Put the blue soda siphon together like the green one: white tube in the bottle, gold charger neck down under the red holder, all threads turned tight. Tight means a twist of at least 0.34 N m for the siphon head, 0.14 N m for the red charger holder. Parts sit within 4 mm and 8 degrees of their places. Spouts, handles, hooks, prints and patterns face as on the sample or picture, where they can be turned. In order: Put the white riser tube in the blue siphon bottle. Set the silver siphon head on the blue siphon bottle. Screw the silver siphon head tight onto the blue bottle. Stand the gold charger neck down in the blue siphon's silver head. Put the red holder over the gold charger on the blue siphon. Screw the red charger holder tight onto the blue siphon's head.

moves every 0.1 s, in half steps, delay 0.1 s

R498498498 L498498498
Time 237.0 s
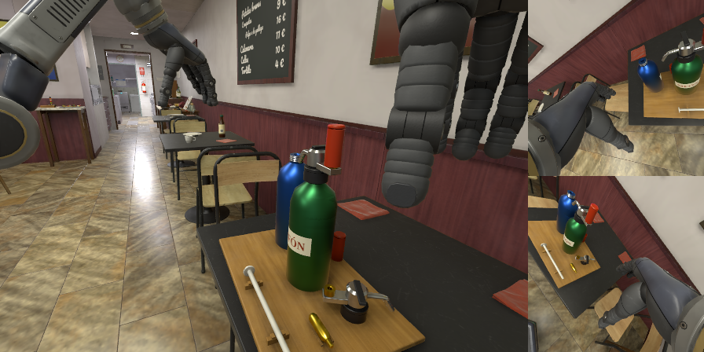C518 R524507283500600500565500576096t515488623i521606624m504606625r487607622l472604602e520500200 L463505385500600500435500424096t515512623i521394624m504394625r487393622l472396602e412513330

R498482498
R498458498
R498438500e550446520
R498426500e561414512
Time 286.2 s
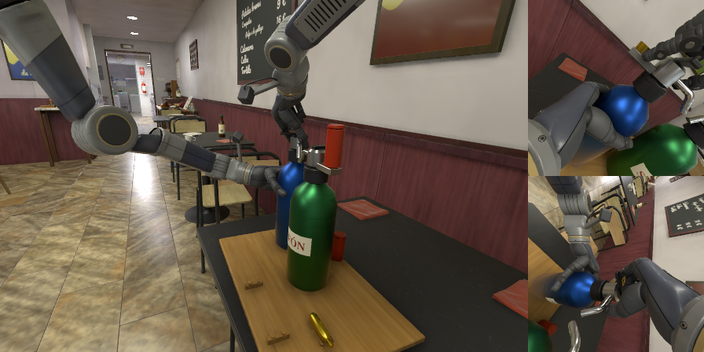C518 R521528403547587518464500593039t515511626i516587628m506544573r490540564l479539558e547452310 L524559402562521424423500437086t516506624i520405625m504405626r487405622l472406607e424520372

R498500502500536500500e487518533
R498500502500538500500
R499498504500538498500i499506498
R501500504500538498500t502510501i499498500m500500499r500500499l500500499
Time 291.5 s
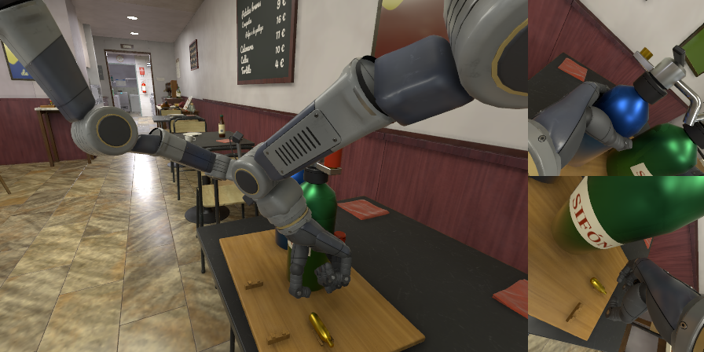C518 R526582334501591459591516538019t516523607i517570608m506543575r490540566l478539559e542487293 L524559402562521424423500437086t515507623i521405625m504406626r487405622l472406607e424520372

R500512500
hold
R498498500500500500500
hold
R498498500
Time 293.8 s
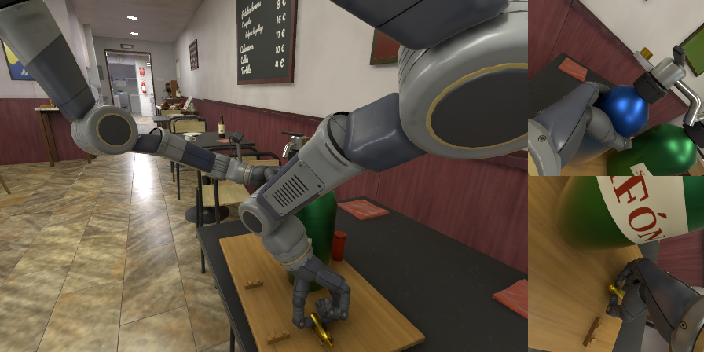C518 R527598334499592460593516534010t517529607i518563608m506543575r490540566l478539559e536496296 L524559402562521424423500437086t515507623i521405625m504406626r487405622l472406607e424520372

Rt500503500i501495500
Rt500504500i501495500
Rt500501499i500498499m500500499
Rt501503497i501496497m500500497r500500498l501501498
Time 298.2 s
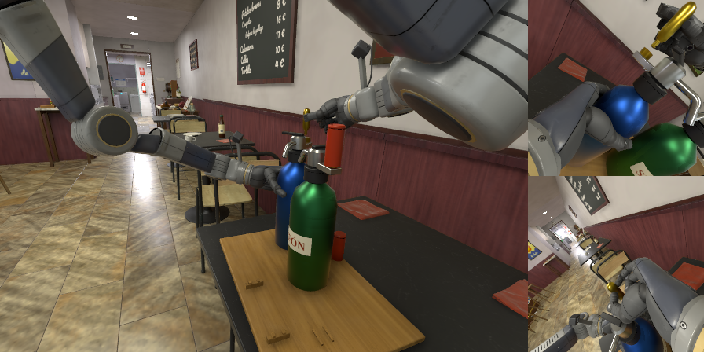C518 R527516414416537540543500590006t518532607i518560608m506545563r490543556l478542551e538494295 L524559402562521424423500437086t515507623i521406626m504406626r487406623l472407608e424520372

hold
R500500498
hold
R502500498
R502502500
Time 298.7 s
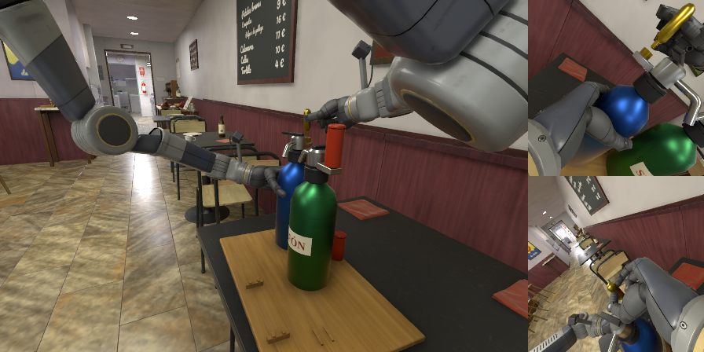C518 R527516414416537540543500590006t518532607i518560608m506545563r490543556l478542551e538494295 L524559402562521424423500437086t515507623i521406625m504406626r488406623l472407608e424520372

R500502500
R498504498
R498506498
R498508498
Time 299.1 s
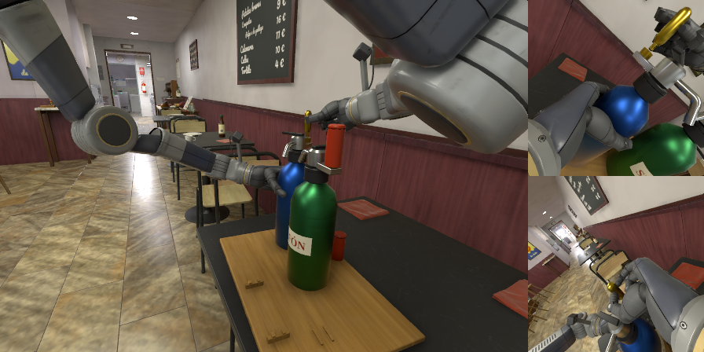C518 R528517414416537540543500590006t518532607i518560608m506545563r490543556l478542551e537495295 L524559402562521424423500437086t515507623i521406625m504406626r488406623l472407608e424520372

hold
hold
hold
R496502501
R496508501
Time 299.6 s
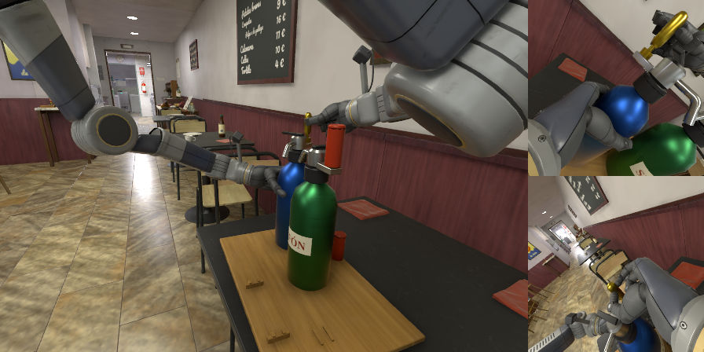C518 R528518414416537540543500590006t518532607i518560608m506545563r490543556l478542551e537495295 L524559402562521424423500437086t515507623i521406625m504406626r488406623l472407608e424520372

R498508498
R498506498t499503498i501494497
R498504498t500501499i501498499
R498502498t500499500i500501500
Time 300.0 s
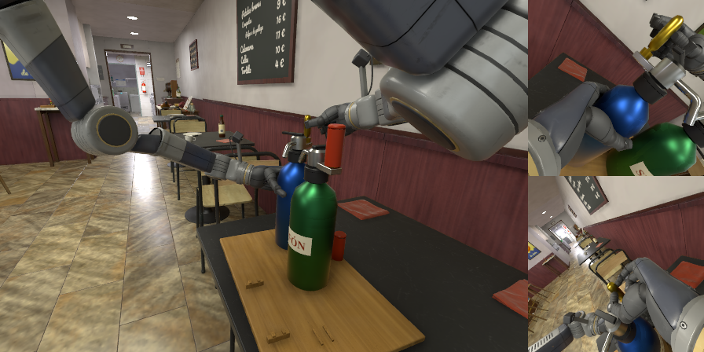C518 R528520414416537540543500590006t518532607i518560608m506545563r490543556l478542551e536496295 L524559402562521424423500437086t515507623i521406625m504406626r488406623l472407608e424520372

Rt500497500i499502500
Rt500496501i499504500
Rt500495500i499505500m500500501
Rt499495500i499508500m500499505r500499502l500500503
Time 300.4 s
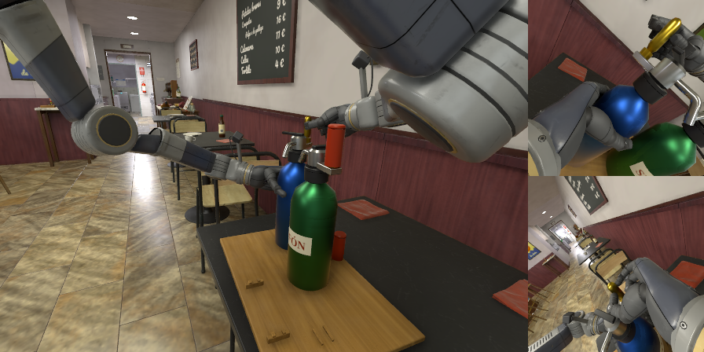C518 R528520414416537540543500590010t518529607i518562608m506545563r490543556l478542551e536496295 L524559402562521424423500437086t515507623i521406625m504406626r488406623l472407608e424520372

Ri499506499m500498507r500498506l501498505
Rm500499508r500499504l501497504
R498496498m500500506r500499506l501498504
R507474495r500499505l500499504
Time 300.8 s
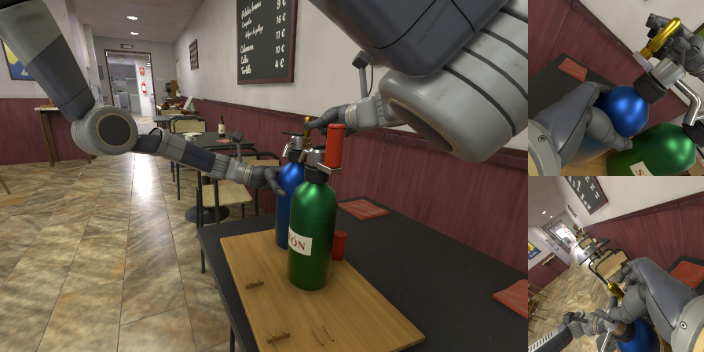C518 R528520414416537540543500590017t517524607i517570608m506543570r490541560l479540555e536496295 L524559402562521424423500437086t515507623i521406625m504406626r488406623l472407608e424520372

R517452491m500500502l500500503e521472492
R513464492
Rr500500501
hold
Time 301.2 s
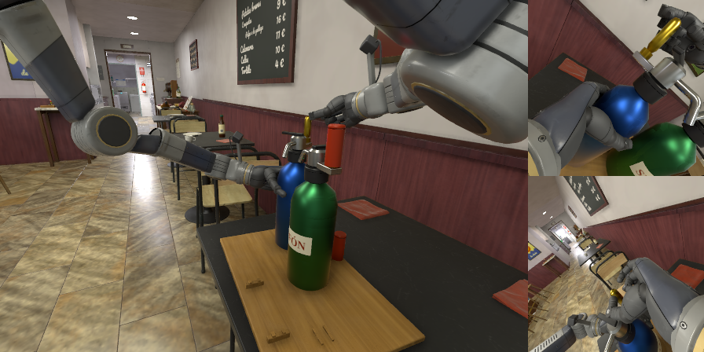C518 R531514413417537540543500590018t517524607i517570608m506544574r490540565l478539559e539493294 L524559402562521424423500437086t515507623i521406625m504406626r488406623l472407608e424520372

hold
Ri500501502
Rt501495508i498508511
Rt501482516i498521517
Rt500471515i499528513
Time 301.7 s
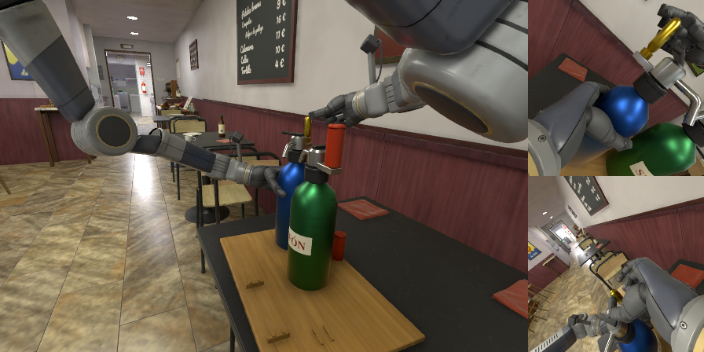C518 R531514413416537540543500590024t517521612i515576616m506543574r490540566l478539559e539493294 L524559402562521424423500437086t515507623i521406625m504406626r488406623l472407608e424520372

Rt501472508i501522505
Rt499482501i501513499
Rt498492499
hold
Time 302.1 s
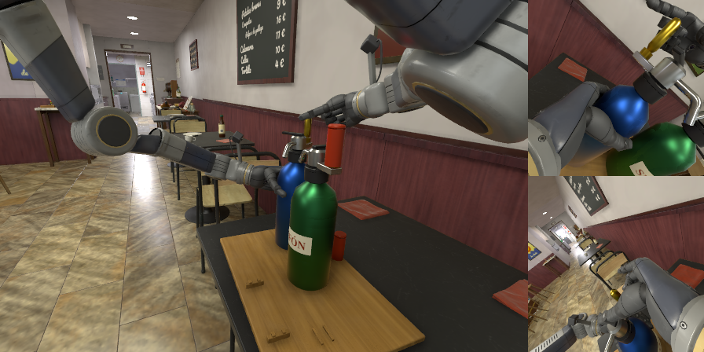C518 R531514413416537540543500590070t517489624i515604624m506543574r490540566l478539559e539493294 L524559402562521424423500437086t515507623i521406625m504406626r488406623l472407608e424520372

hold
R508496499494490489500t499508501i500492501
R518496497490480477500t499511501i499488501
R523506492489476473500t500513501i500490500
R526520487491476473500t500511500i500495499
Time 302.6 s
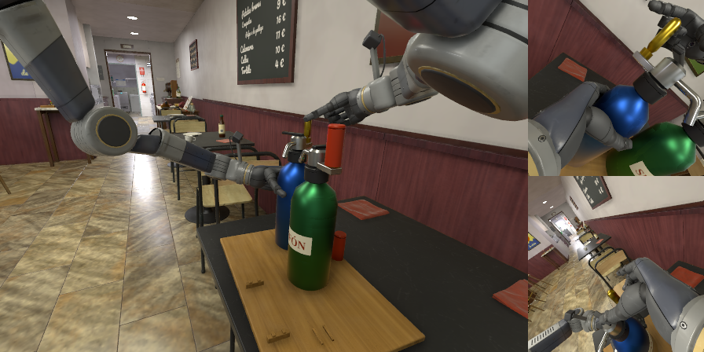C518 R533514412417546532536500593059t515496624i515595627m506543574r490540566l478539559e541488297 L524559402562521424423500437086t515507623i521406625m504406626r488406623l472406608e424520372

R527530483494476475500t500511500i500493499
R525536479493476473500t500511500i500490500
R522540476495474472500t500511500i500489500
R521544472495474472500t500501500i500499500
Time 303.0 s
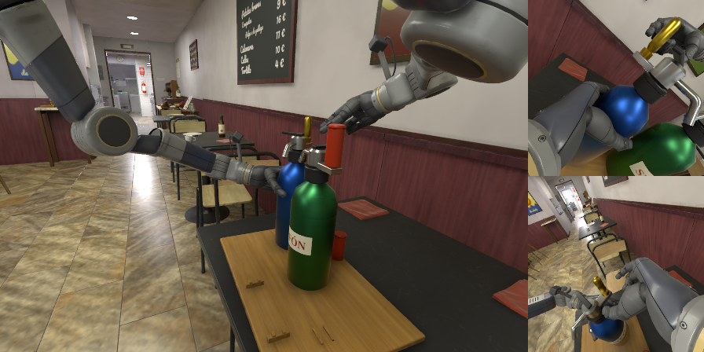C518 R540521408424563514518500598040t515510625i515584626m506543574r490540566l478539559e542482305 L524559402562521424423500437086t515507623i521406625m504406626r488406623l472406608e423520372

R517546469497476472500t500505499i500495499m500500499r500500499l501500499
R513548467499476474500t500502500i500495500m500500501r500500501l501500500e498490514
R510550466499474474500t500503500i500495500r500500501
R510550466501474473500m500500501l500500501
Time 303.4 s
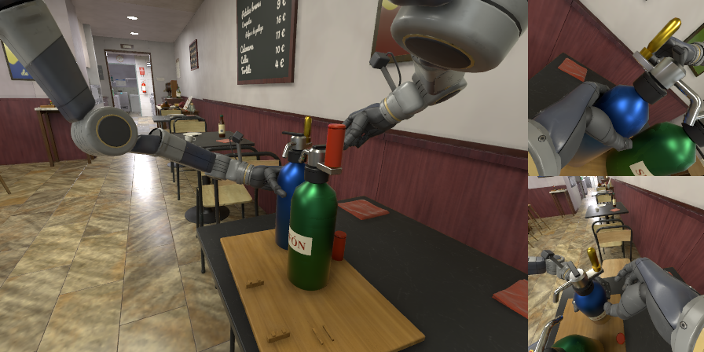C518 R545532401437578499499500600030t515516624i515577625m506543574r490540565l479539559e542480309 L524559402562521424423500437086t515507623i521406625m504406626r488406623l472406608e424520372

R507552468503474473500t500507499i500494499m500500498r500500499l500500499
R503552469503476473500t500501500i500498500m500500499r500500499l500500501
R501552471505476473500t500501500i500501500r500499500 Lt496453499m501524497r500509501
R501552473507476472500t500498500m500500501r500500501l500500501
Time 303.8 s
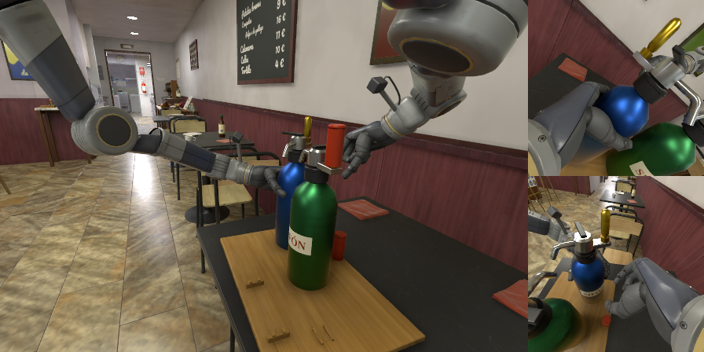C518 R547545393456589491479500598023t515520624i515572625m506543573r490540566l479539559e541482308 L524559402562521424423500437086t515507623i521406625m504406626r488406623l472406608e424520372

R500554476508476474500
R497554480508476474500e494514491
R497552482510476474500e496514489
R496550487512478474500e494520487
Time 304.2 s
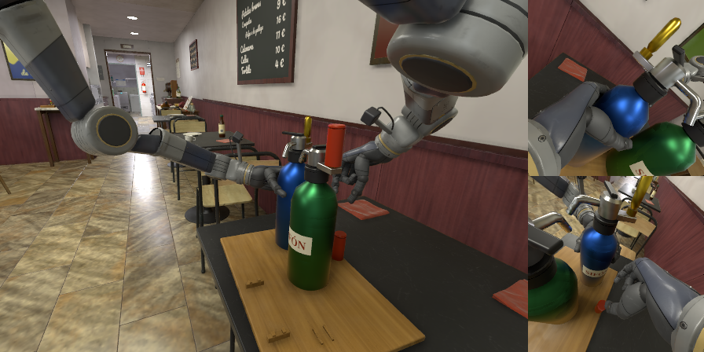C518 R549557388477597490461500592026t515518624i515575625m506543574r490540566l479539560e540486305 L524559402562521424423500437086t515507623i521406625m504406626r487406623l472406608e424520372

R494546491512480476500e490522488
R494540491513482480500e492520491
R497532494510486486500
R498524498507492491500
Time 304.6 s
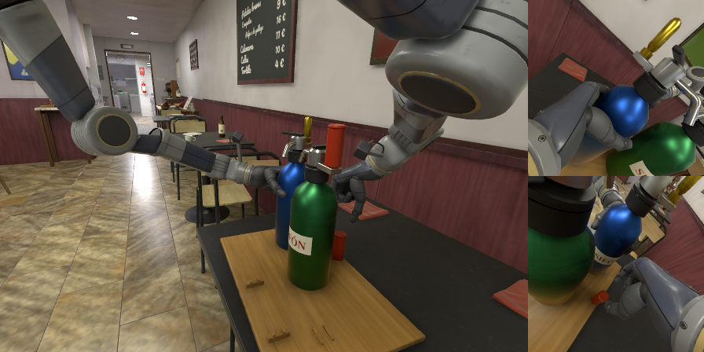C518 R549568386496600497447500585026t515518624i515575625m506543574r490540567l479539560e539490302 L524559402562521424423500437086t515507623i521406625m504406626r487406623l472406608e424520372

R496512499
R496502499
R498498498500500498500
hold
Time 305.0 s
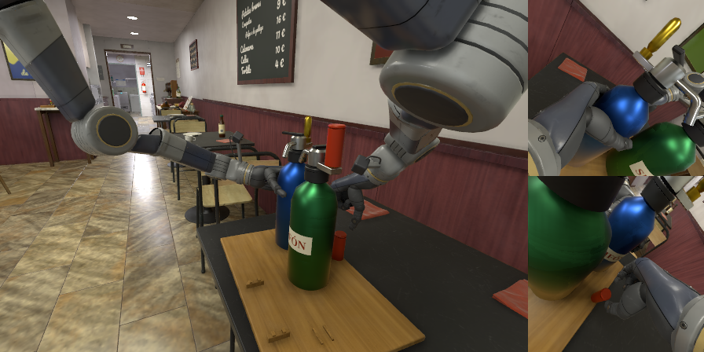C518 R549572386500600500444500583026t515518624i515575625m506543574r490540567l479539560e538492301 L524559402562521424423500437086t515507623i521406625m504406627r487406623l472406608e424520372

R498498500500500500500
hold
hold
hold
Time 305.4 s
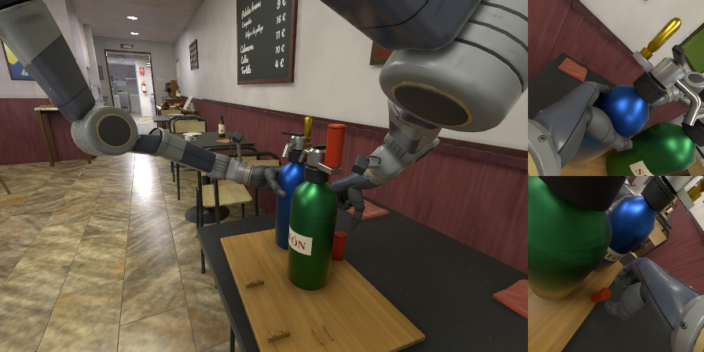C518 R549572386500600499444501583026t515518624i515575625m506543574r490540567l479539560e538492301 L524559402562521424423500437086t515507623i521405625m504406627r487406623l472406608e424520372

L498496500
hold
L498496498
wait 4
R498516500
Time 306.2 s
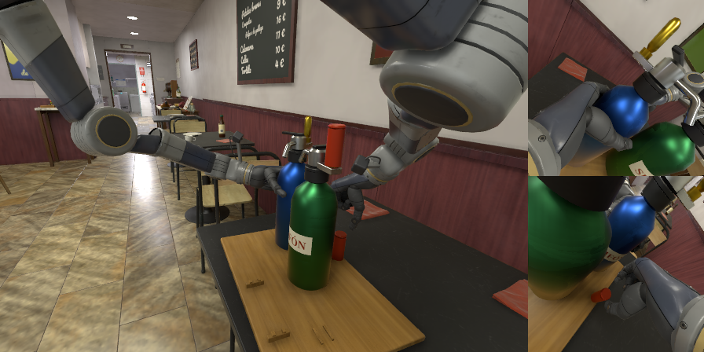C518 R549572386500600499444501583026t515518624i515575625m506543574r490540567l479539560e538492301 L524559402562521424423500437086t515507623i521405625m504406627r487406623l472407608e423520372

R498534502502500500500
R496538501
R496536499t500504500i500496500
R498528498t500505500i500495500
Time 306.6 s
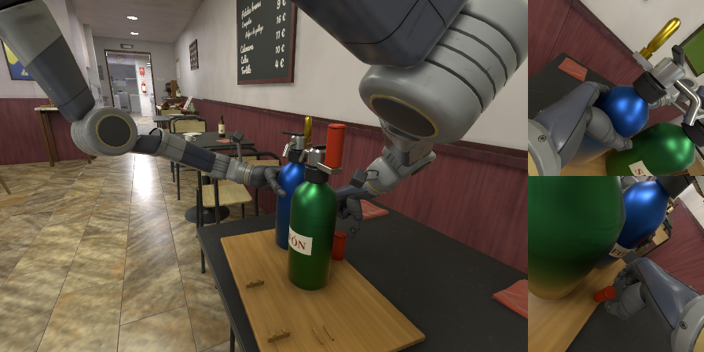C518 R549579387500600500444500583026t515518624i515575625m506543574r490540567l479539560e535495304 L524559402562521424423500437086t515507623i520405625m504406627r487406623l472407608e423520372

R498520498
R498508498t500504500i500495500
Rt500503500i500495500
Rt500503500i500495500
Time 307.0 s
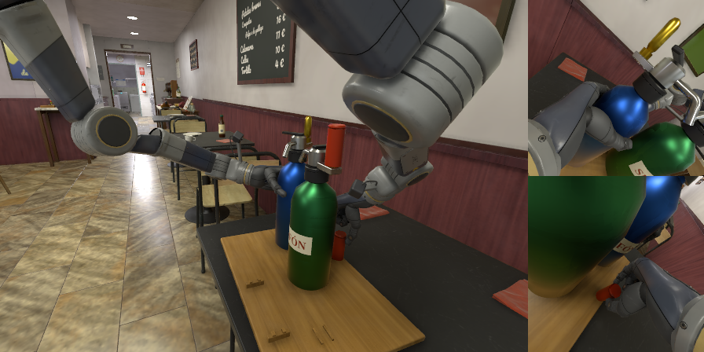C518 R549583387500600500444500583018t515524624i515569625m506543574r490540567l479539560e532497308 L524559402562521424423500437086t514507623i520405625m504406627r487406623l472407608e423520372

Rt500503500i500495500
Rt500501500i499500500
Rt500504499i500495498m500500499r500500499l500500499
R496498499t501510498i502490497m500500497r500500497l500500497
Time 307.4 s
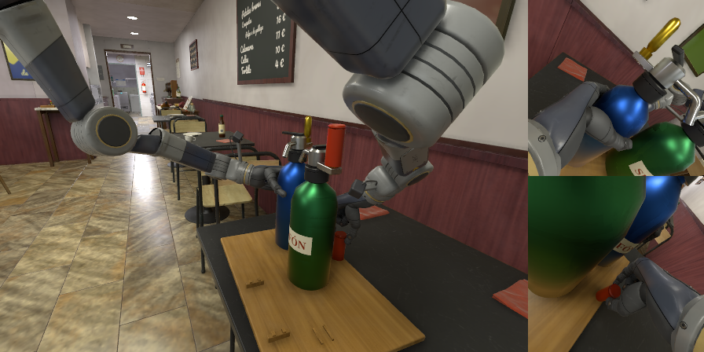C518 R549583387500600500444500583015t515525624i515567626m506543574r490540566l479539560e533497308 L524559402562521424423500437086t514507623i520405625m504406627r487406623l472407608e423520372

Rt501513497i503486496l501500497
Rt501513497i502487497m500500497r500500497
Rt500514497m500500497r500500497l501501497
Rm500500497r500500497
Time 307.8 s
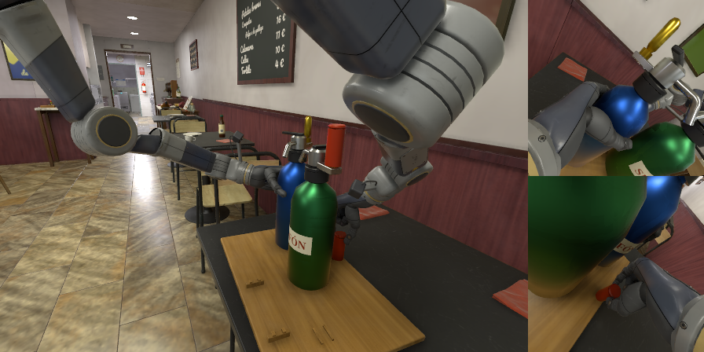C518 R549583387500600500444500583013t515526624i516564625m507544571r490540563l479539557e532497308 L524559402562521424423500437086t514507623i520405625m504406627r487406623l472407608e423520372

Rm500500497r500500497l500500498
Ri502487496m500500497r500500497l500500498
R498496498
Rt502513497m500500497r500501497l500501498
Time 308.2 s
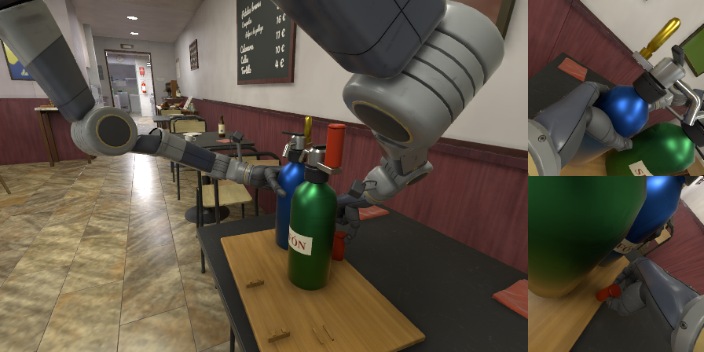C518 R549583387500600500444500583013t515527624i516565625m507544567r490540559l479540554e533497308 L524559402562521424423500437086t515507623i520405625m504406627r487406623l472407608e423520372

hold
hold
R498474498500494500500m500501498r499501499l500501499
R498448500500490500500
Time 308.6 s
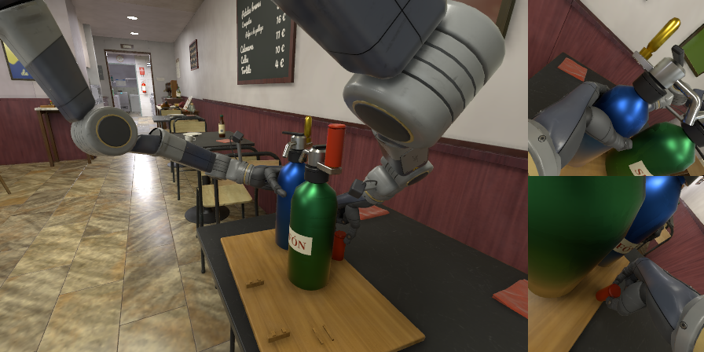C518 R549582387500600500443500582013t516526624i516565625m507544564r490541557l479541552e533497308 L524559402562521424423500437086t515507623i520405625m504406627r487406623l472407608e423520372

R500424510500482500500e523462506
R499408520500476500500r500502499e523450526
R499396529500478500500e519446529
R497392529500484500500e521448529
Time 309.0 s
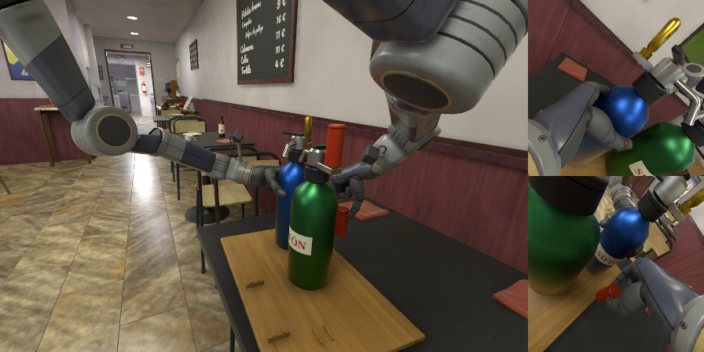C518 R550565390500600501432500573013t516526624i516565625m507545563r490543556l478542551e537489308 L524559402562521424422500437086t514507623i520405625m504406627r487406623l472407608e423520372

R495392527500488500500
R492392526500490500500
R490392522500492500500
R487392520498494500500e509444519
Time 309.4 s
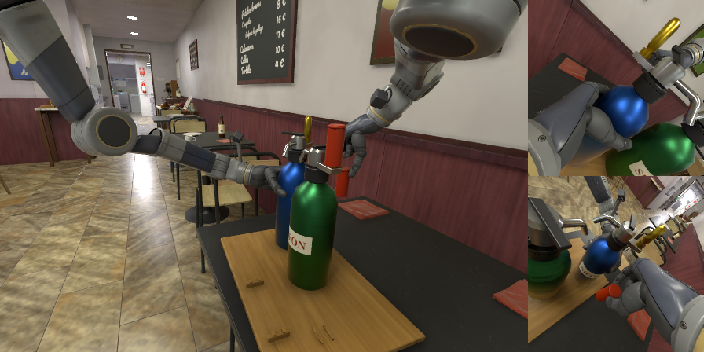C518 R549541396500600501425500567013t516526624i516565625m507545563r490543556l478542551e542478311 L524559402562521424423500437086t514507623i520405625m504406627r487406623l472407608e423520372

R483394517498496500500e509444519
R476394516500494502500e505448515
R470394515500494502500e501452516
R462396517500494500500e499450518
